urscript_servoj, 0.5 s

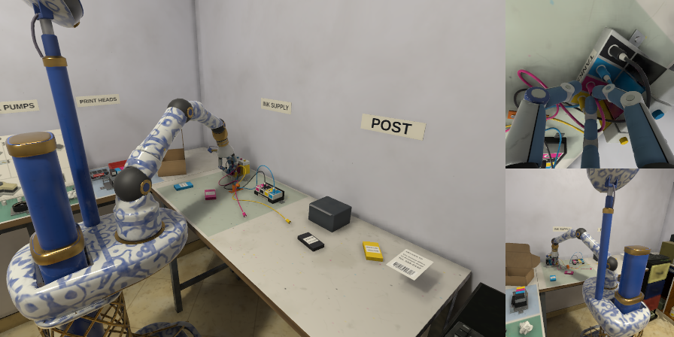R joints -31 50 2 67 -12 50 39, 626 308 57, 26 1 -96, 96 -1 26, 15, tips 0 -21 146, 8 8 146, -10 8 146. Torso joints 521. Base. Camera -145 -893 602, 57 74 -36, 79 -61 0
servoj([-0.5329, 0.8789, 0.0319, 1.1757, -0.2092, 0.8643, 0.6750])
rq_move(229)
set_thumb([0.000, -0.021, 0.146])
set_index([0.008, 0.008, 0.146])
set_middle([-0.010, 0.008, 0.146])
set_torso([0.521])
set_base([0.000, 0.000, 0.0000])

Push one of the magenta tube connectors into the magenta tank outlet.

servoj([-0.5330, 0.8809, 0.0330, 1.1689, -0.2084, 0.8748, 0.6726])
rq_move(205)
set_index([0.017, 0.014, 0.144])
set_middle([-0.020, 0.014, 0.145])
set_base([0.000, 0.000, 0.0001])
